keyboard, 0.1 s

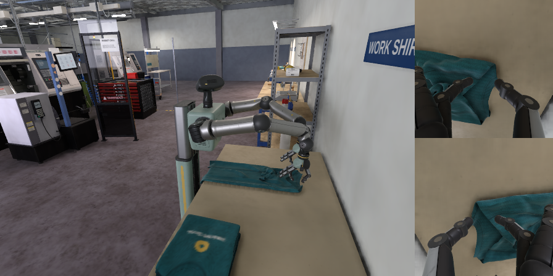R 519 731 1138, -7 100 2, -95 -8 30, 40, tips 0 -30 145, 23 102 129, 0 28 146, -23 102 129. L 593 735 1349, -8 100 2, 95 8 -30, 39, tips 0 29 145, 23 -102 129, 0 -28 147, -23 -103 129. Base. Camera 822, -1 36 93, 100 3 0

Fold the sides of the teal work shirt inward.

R> d4 f7 w3 x1 L> d4 f7 j1
